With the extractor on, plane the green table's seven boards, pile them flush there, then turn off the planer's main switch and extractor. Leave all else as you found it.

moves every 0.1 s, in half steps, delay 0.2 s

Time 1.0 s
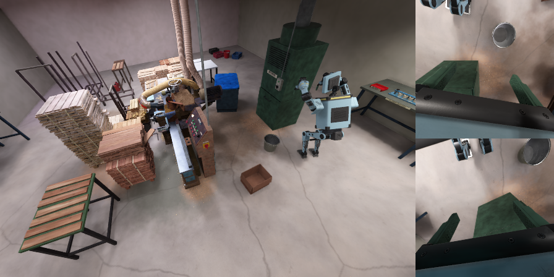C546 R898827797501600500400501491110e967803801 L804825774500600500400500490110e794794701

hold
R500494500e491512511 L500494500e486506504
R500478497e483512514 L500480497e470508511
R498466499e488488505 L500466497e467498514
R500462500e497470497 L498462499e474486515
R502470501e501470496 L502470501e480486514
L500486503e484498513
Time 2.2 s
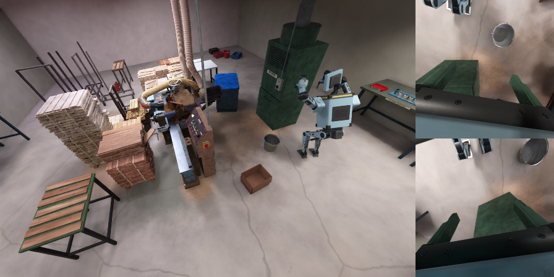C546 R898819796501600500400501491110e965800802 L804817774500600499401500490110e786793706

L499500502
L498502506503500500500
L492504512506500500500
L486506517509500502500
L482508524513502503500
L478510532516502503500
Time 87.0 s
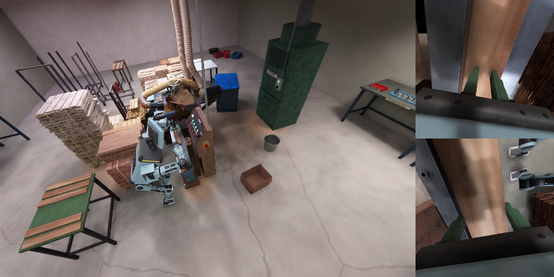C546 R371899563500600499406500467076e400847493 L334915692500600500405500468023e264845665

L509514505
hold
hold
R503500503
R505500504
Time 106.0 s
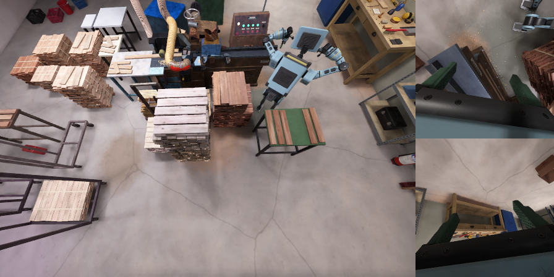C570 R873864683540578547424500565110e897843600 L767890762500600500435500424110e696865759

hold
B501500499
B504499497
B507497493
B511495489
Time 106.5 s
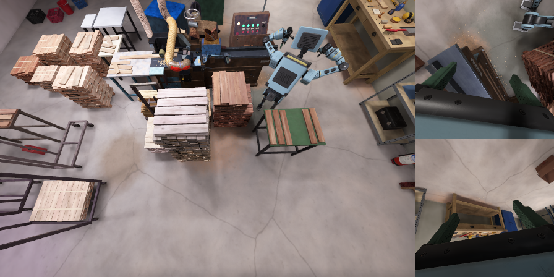C570 R873864683541578547424500565110e897843600 L767890762500600500434500424110e697865760

B514494485
B518492482
B521491478
B524489475
B527488471
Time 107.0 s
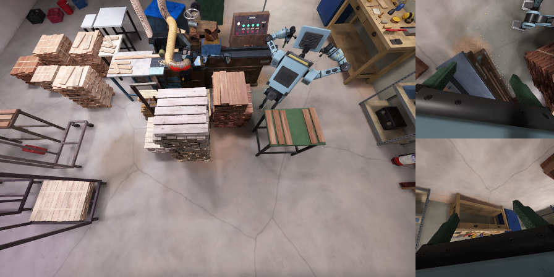C570 R883864681543578545427501569110e904843595 L781890765500600500431500428110e713865767

B531486468
B534485465
B537484462
B540482459
B542480456
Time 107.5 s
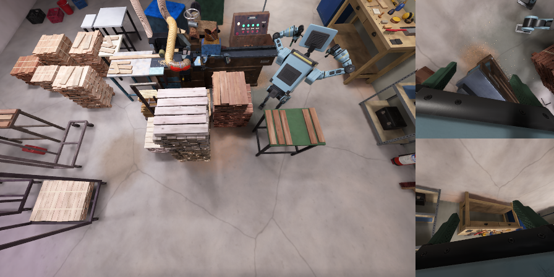C570 R905864673548578540436500577110e916843585 L814890768500600500423500437110e748865779

B545479453
B548478450
B550477447
B552476445
B555474442
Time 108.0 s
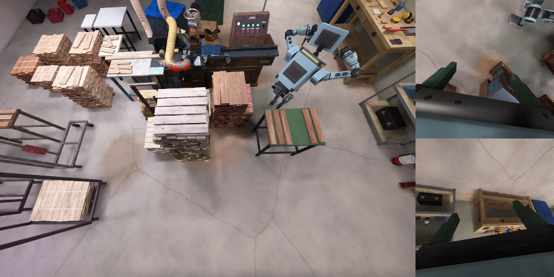C570 R936864657554578531450500587110e931843568 L862890767500600500413500451110e801865789

B557472440
B558472439
B560471437
B562470435
B564469433
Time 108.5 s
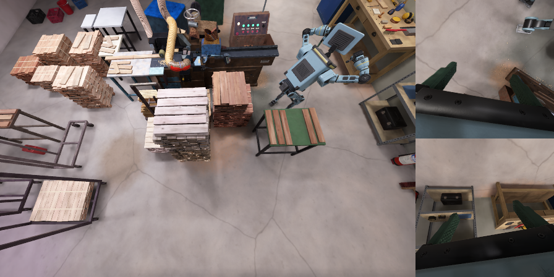C570 R970864629559578518471500596110e946843543 L923890752500600500404500472110e869865787

B565469432
B565468431
B566468430
B567467428
B568467428
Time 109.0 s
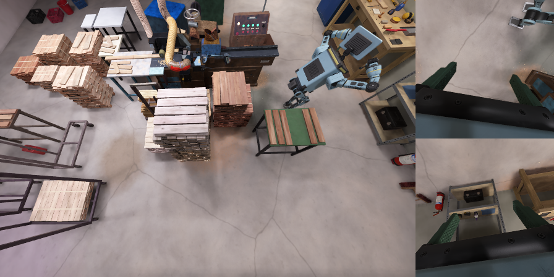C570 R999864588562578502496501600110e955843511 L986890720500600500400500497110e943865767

B569466428
B569466427
B569466427
B569466427
B568466427
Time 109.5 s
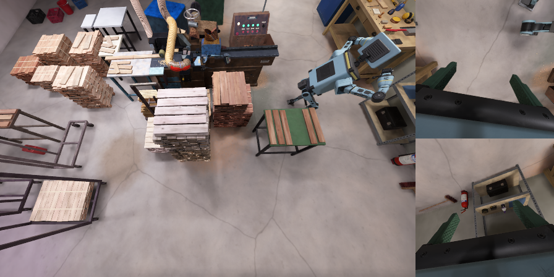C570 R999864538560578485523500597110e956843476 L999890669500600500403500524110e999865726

B568467428
B568467429
B567467429
B566468430
B565469431
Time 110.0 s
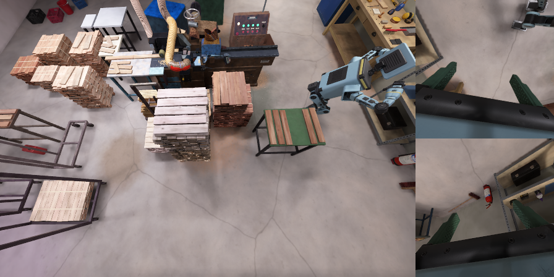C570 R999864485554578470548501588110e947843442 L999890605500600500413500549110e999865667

B563469433
B562470435
B561471436
B559471437
B557472439
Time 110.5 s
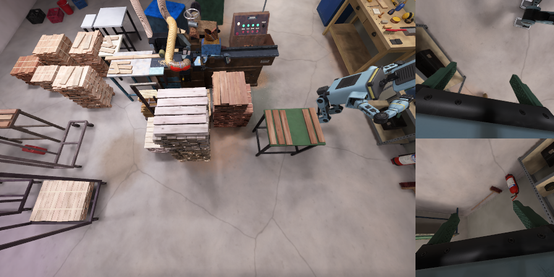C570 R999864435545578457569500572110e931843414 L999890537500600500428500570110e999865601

B555474442
B553476445
B551476447
B549477449
B546479451
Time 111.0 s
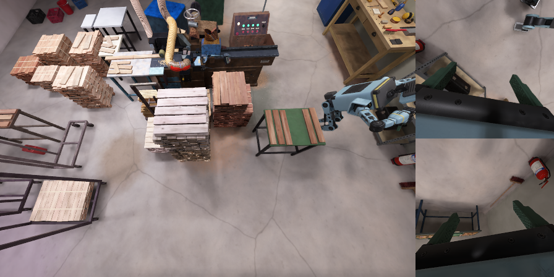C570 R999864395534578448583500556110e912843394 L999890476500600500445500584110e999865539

B544480454
B541481457
B538483461
B535485464
B532486467
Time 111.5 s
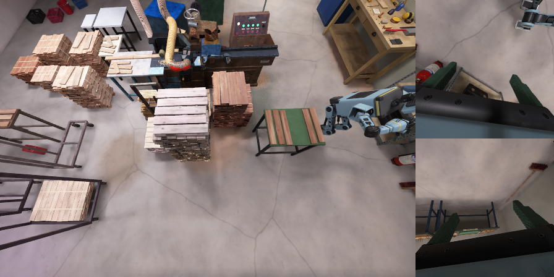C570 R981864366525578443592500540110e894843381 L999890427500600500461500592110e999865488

B528487470
B525489474
B523490477
B519492480
B516493484
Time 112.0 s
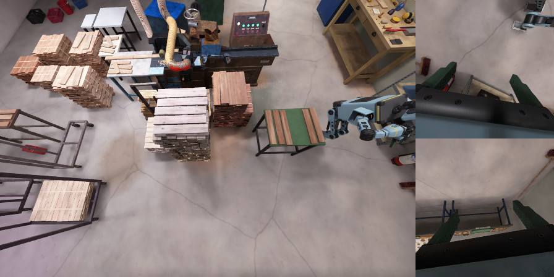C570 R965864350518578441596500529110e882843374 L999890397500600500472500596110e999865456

B512495488
B508496491
B505498494
hold
hold
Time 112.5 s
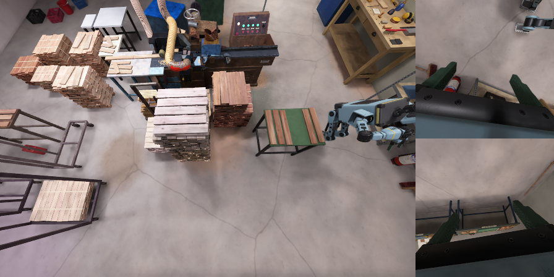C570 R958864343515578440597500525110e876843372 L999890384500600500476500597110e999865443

hold
hold
hold
hold
hold
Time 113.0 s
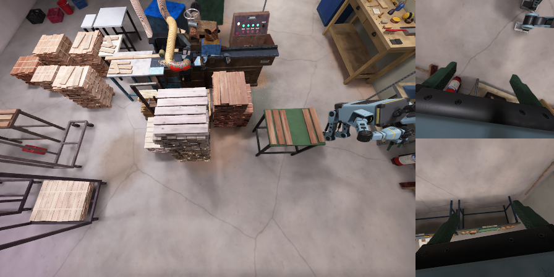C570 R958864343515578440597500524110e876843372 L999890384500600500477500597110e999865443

hold
hold
hold
hold
hold
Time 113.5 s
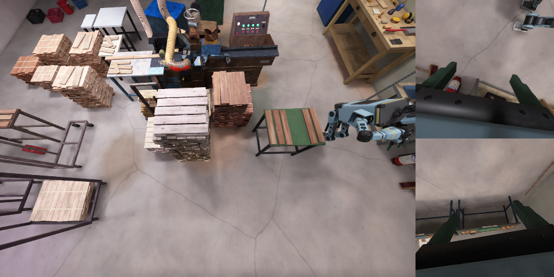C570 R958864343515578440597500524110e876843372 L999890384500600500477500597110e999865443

B502500499
B505499497
B509499495
B513498492
B517497490
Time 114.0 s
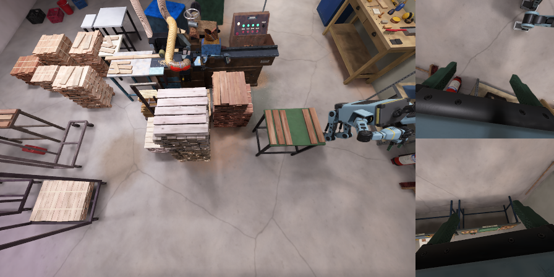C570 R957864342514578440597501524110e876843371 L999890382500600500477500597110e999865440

B520497488
B523497487
B527496484
B530495482
B533495480
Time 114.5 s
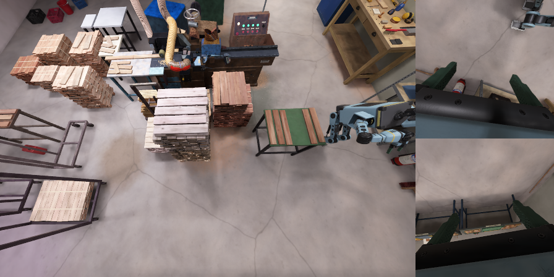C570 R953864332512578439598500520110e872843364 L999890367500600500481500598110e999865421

B537494479
B540493477
B543493475
B546493473
B549492471
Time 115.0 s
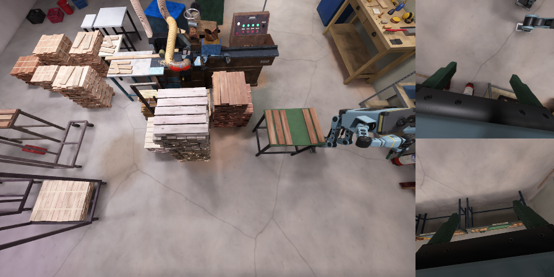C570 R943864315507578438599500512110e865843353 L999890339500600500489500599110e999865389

B551491470
B554491468
B556490467
B559490465
B561489464
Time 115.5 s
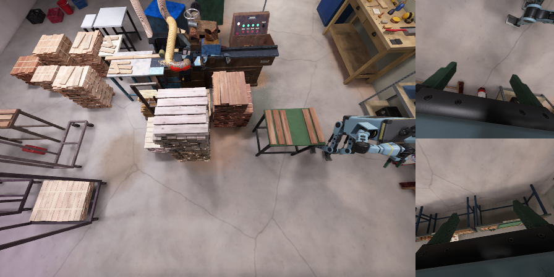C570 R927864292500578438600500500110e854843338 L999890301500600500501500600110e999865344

B563489463
B565488462
B567488460
B568488459
B570488459
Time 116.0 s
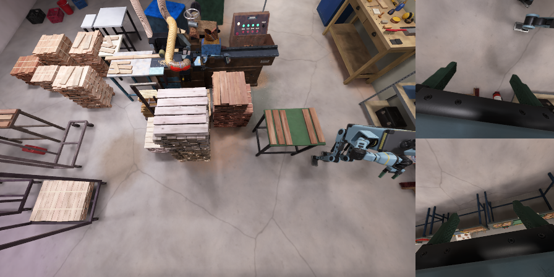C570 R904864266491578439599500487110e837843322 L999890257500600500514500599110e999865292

B571488459
B572487457
B573486456
B574486456
B575486456
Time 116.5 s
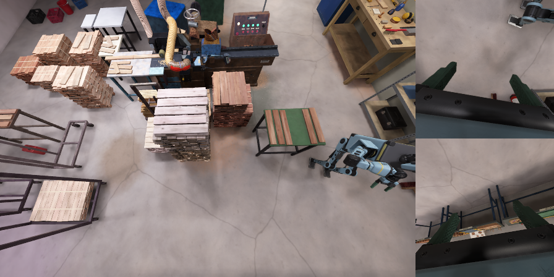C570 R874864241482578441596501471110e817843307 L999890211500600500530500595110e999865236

B575487456
B575487456
B575486455
B576486455
B575486456
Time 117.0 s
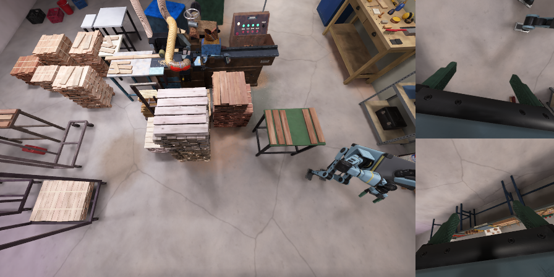C570 R838864220472578445590501456110e793843295 L961890169500600500545500589110e999865184

B575486456
B574487456
B574487456
B573487457
B572487458
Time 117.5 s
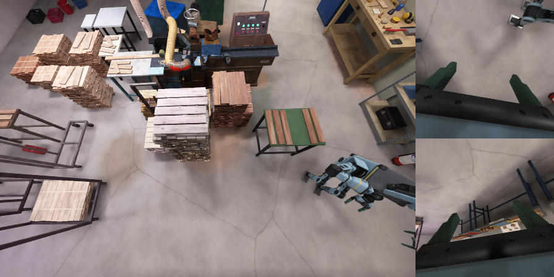C570 R799864206463578450581500441110e767843287 L911890135500600500560500580110e977865139

B570487458
B569488459
B567488460
B566488461
B564489462
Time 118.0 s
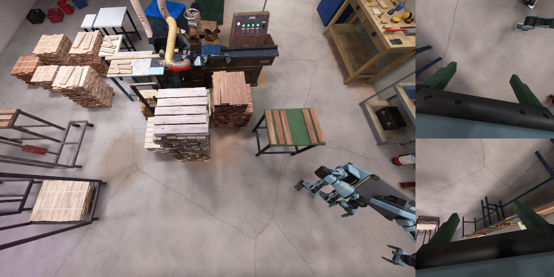C570 R761864198456578456571500429110e742843283 L861890111500600500572500570110e926865105

B562490464
B560490465
B558490466
B555490467
B553491469
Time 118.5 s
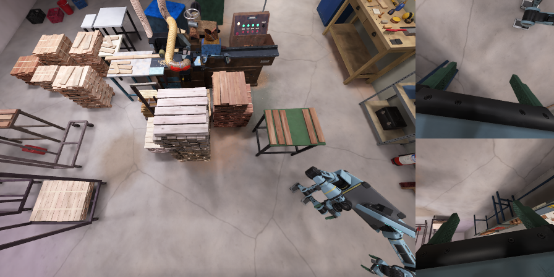C570 R727864196450578463560500420110e720843283 L813890096500600500581500559110e878865081

B550492471
B547492472
B544492473
B541493475
B538494478
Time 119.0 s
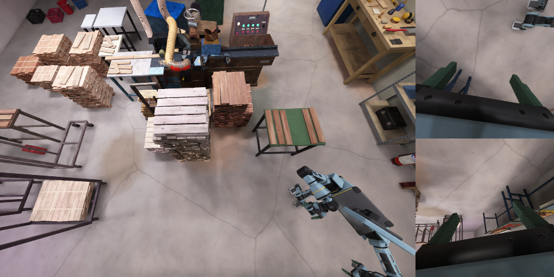C570 R699864199446578469551500414110e703843286 L773890089500600500587500550110e837865067

B535495480
B532495482
B529496483
B525496485
B521497487
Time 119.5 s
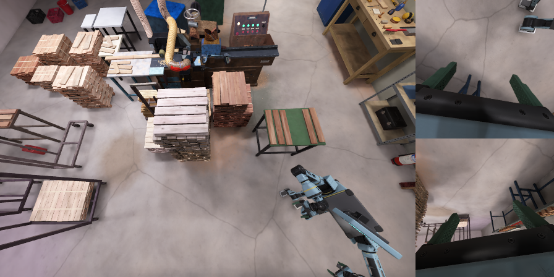C570 R679864202444578473544500410110e691843288 L745890087500600500590500543110e809865061

B518497489
B515498491
B511498494
B507499496
B504500498
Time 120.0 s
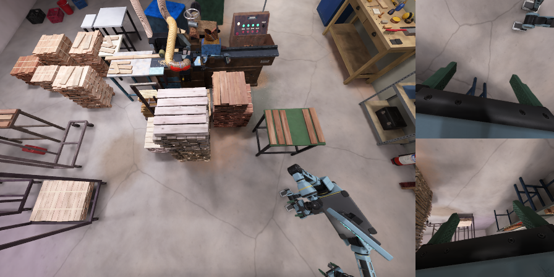C570 R669864205443578476540500408110e685843290 L730890087500600500592500539110e794865058

hold
hold
hold
hold
hold
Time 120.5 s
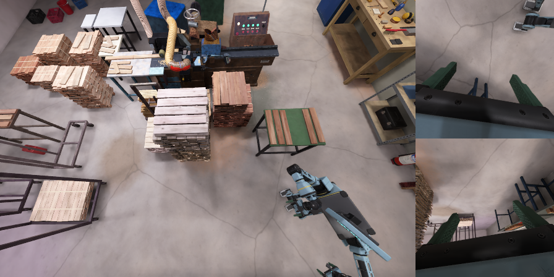C570 R668864205443578476539500408110e684843290 L728890087500600500592500538110e793865058

hold
hold
hold
hold
hold
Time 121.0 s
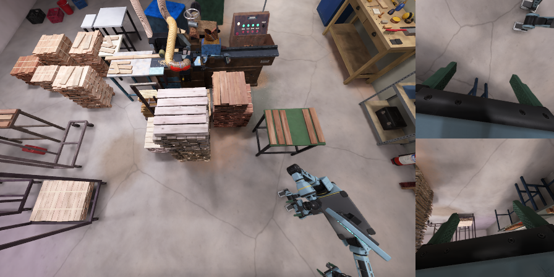C570 R668864205443578476539500408110e684843290 L728890087500600500592500538110e793865058

hold
hold
hold
B503499500
B507498500
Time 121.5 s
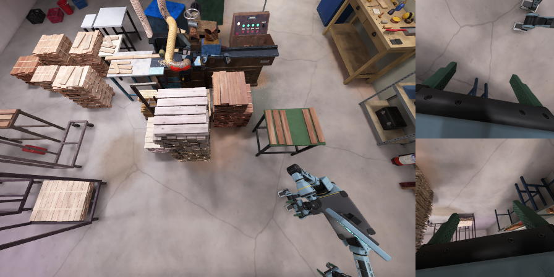C570 R668864205443578476539500408110e684843290 L728890087500600500592500538110e793865058

B510497500
B513496500
B517496500
B520495500
B523494500
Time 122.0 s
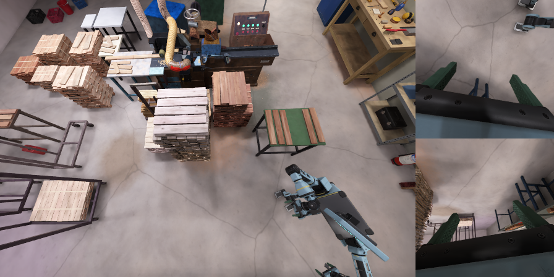C570 R663864204443578476539500408110e678843289 L723890087500600500592500538110e787865057

B527493500
B530492500
B533491500
B536490500
B539489500
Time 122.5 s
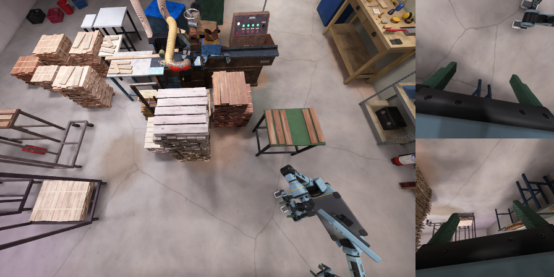C570 R649864202443578476539500408110e663843287 L709890084500600500592500538110e771865055

B542488500
B544488500
B547487500
B550487500
B552486500
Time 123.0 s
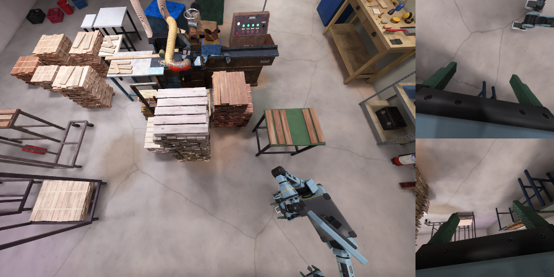C570 R626864199443578476539500408110e639843284 L686890081500600500592500538110e748865052

B555485500
B557484500
B559484500
B562483500
B563483500
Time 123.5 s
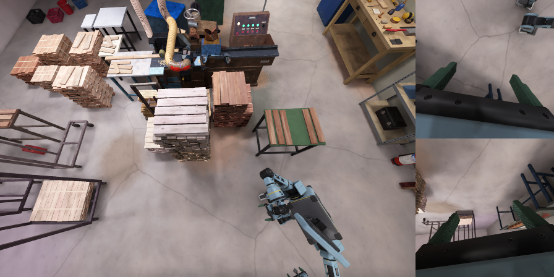C570 R595864195443578476539500408110e608843280 L656890077500600500592500538110e717865047

B565482500
B566482500
B568482500
B569481500
B571481500
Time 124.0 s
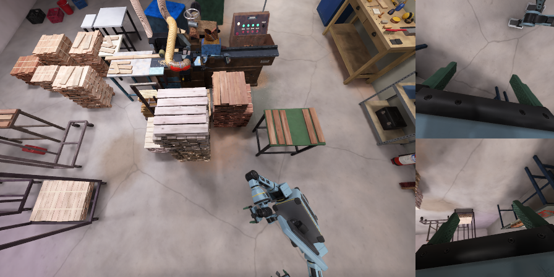C570 R559864191443578476539500408110e572843275 L620890073500600500592500538110e680865043

B571481500
B573480500
B573480500
B574480500
B574480500
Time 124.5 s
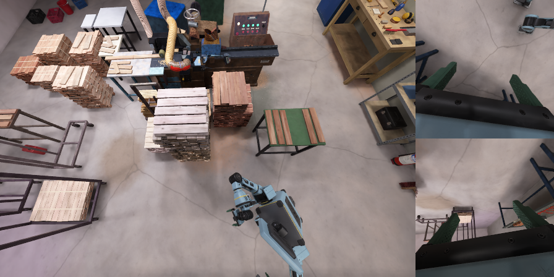C570 R520864185443578476539501408110e532843270 L580890067500600500592500538110e640865037

B574480500
B574480500
B574480500
B574479501
B574480501
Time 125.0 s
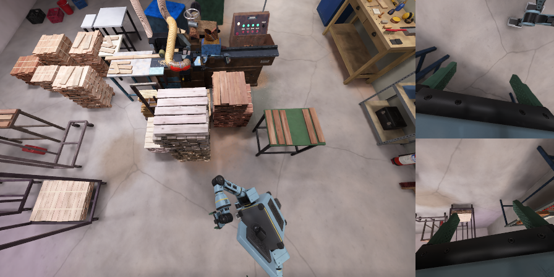C570 R478864180443578476539500408110e491843264 L539890062500600500592500538110e599865032

B573480500
B572480499
B572480500
B571481500
B570481500
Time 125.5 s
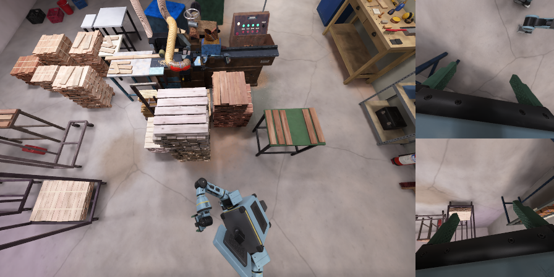C570 R438864174443578476539500408110e450843259 L498890056500600500592500538110e559865026

B568482500
B566482500
B565482500
B564483500
B562483500
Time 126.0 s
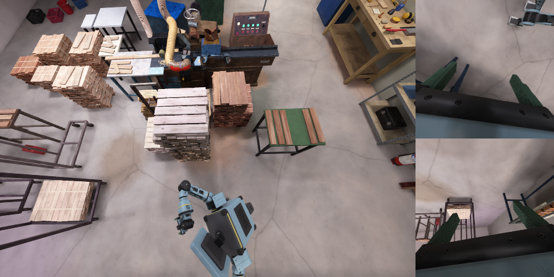C570 R400864169443578476539500408110e412843254 L460890051500600500592500538110e521865021

B560484500
B557484500
B555485500
B553486500
B551486500
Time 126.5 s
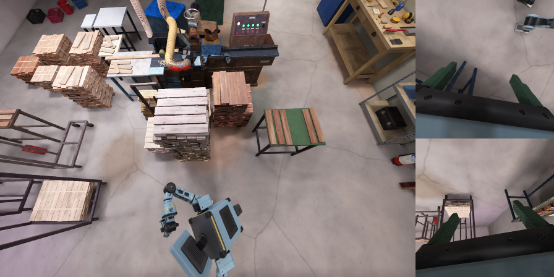C570 R366864164443578476539500408110e379843249 L426890047500600500592500538110e488865017

B548487500
B545488500
B542488500
B539489500
B536490500
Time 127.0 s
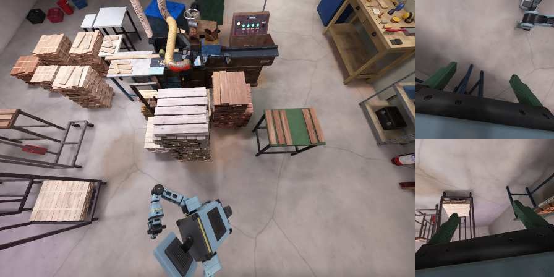C570 R339864161443578476539500408110e353843246 L399890043500600500592500538110e462865013

B533491500
B530492500
B527493500
B524494500
B521494500
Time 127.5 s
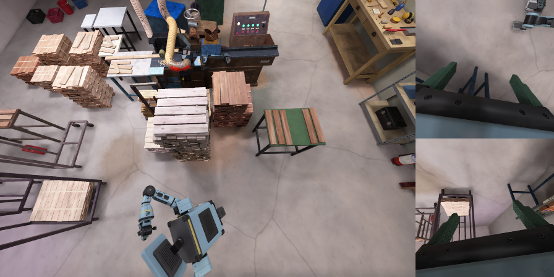C570 R320864158443578476539500408110e335843243 L381890040500600500592500538110e444865011

B518495500
B514496500
B510497500
B507498500
hold
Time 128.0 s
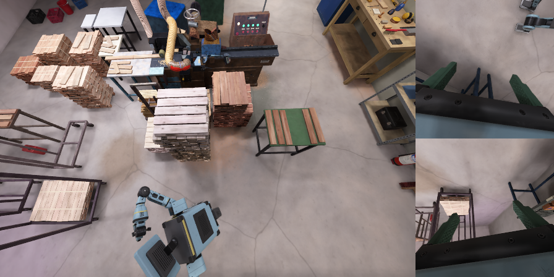C570 R310864157443578476539500408110e326843242 L370890039500600500592500538110e435865010

hold
hold
hold
hold
hold
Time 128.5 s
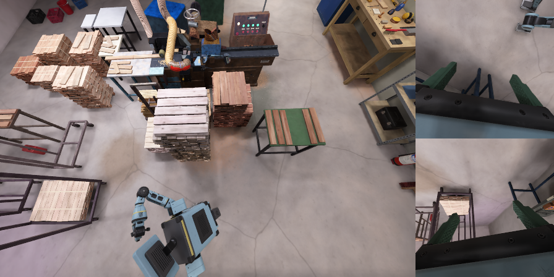C570 R309864157443578476539500408110e325843242 L369890039500600500592500538110e434865010

hold
B501500500
B503500498
B507499494
B511498491
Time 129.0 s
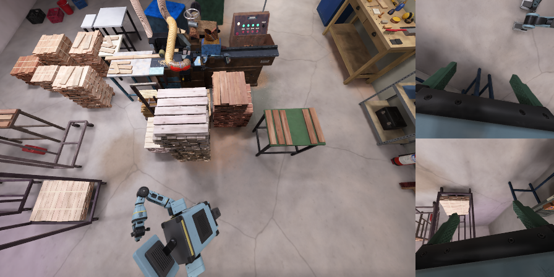C570 R309864157443578476539500408110e325843242 L369890039500600500592500538110e433865009

B515498488
B520498485
B524497481
B527496478
B531495475
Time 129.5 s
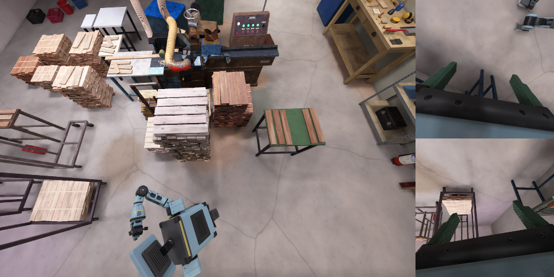C570 R302864160442578478535500406110e320843245 L357890040500600500594500534110e417865007

B534495473
B538494470
B542494467
B545493464
B548493461
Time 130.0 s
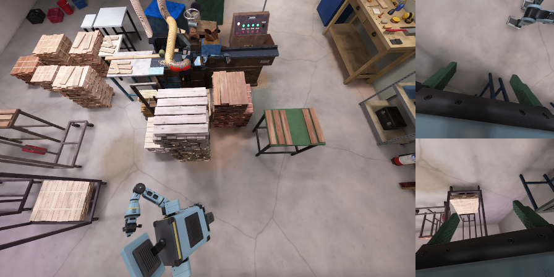C570 R284864170440578484526501403110e312843253 L327890044500600500597500525110e382865006

B551492459
B554491456
B557490454
B560490452
B563490450
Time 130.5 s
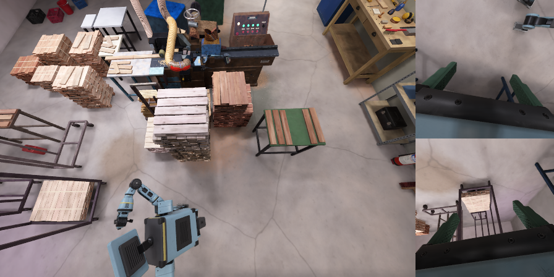C570 R261864187438578494511501401110e300843266 L284890057500600500600500510110e331865011

B564490449
B566489448
B568488445
B570488443
B571488443
